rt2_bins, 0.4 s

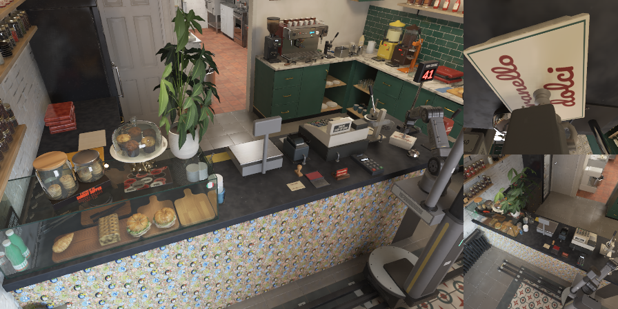R 577 -259 52, 0 0 -100, 48 -88 1, 40. Base. Camera -896 1608 1256, 78 -25 -57, -30 -95 0

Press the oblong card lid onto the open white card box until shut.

0 128 129 138 128 128 128 0 128 128 128
